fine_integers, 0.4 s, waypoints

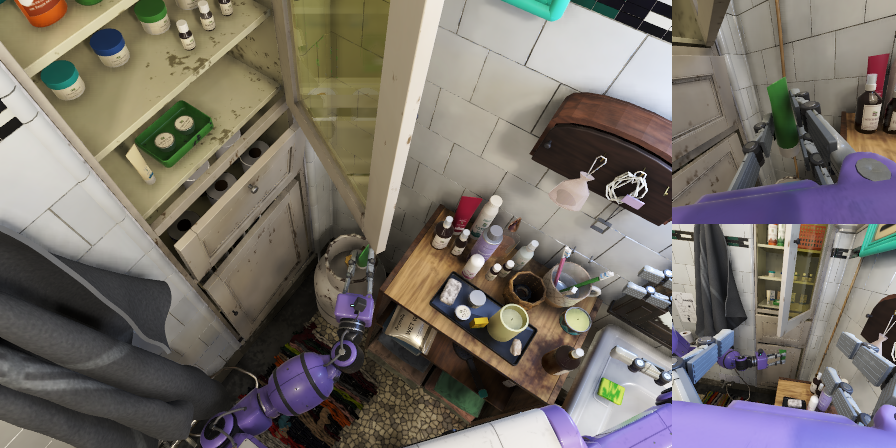R 322 -297 529, 64 76 -12, 75 -65 -11, 128. L 633 39 129, 95 -32 2, -32 -94 7, 29. Camera 194 178 1224, 45 -7 -89, -15 -99 0
32199,-29706,52860,-18336,-7332,-15434,12793,63254,3946,12861,20038,-2555,20235,2917

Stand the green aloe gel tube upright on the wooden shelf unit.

32197,-29723,52855,-18337,-7329,-15435,12796,58109,-8094,10533,19710,-5168,17584,39
